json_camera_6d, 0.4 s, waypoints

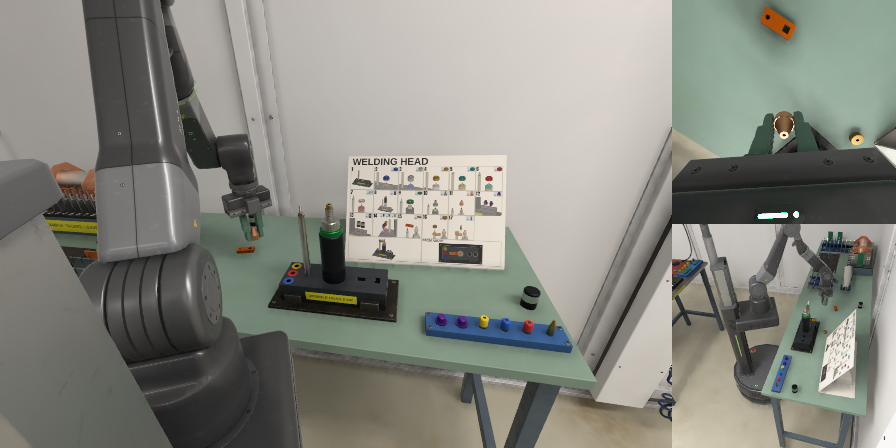R -220 27 820, 5 88 47, 80 -32 50, 24. Base. Camera 504, -6 -88 -46
{"arm": {"position": [-0.220, 0.027, 0.820], "rotation": [-0.592, -0.350, 0.726, 0.804, -0.315, 0.504], "gripper": 0.024}, "base": [0.000, 0.000, 0.000]}

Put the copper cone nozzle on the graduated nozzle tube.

{"arm": {"position": [-0.163, -0.026, 0.757], "rotation": [-0.888, -0.168, 0.427, 0.456, -0.438, 0.775], "gripper": 0.012}, "base": [0.000, 0.000, 0.000]}
